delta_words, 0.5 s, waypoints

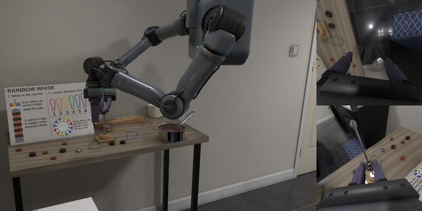R -271 448 1561, -5 59 -81, -100 0 6, 26. L -252 392 1258, 0 100 0, 12 0 -99, 94. Base. Camera 617, 0 26 96, 100 -2 0

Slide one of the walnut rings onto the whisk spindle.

R left 1 down 92 tipaway 0 close 26 L right 0 B500500500
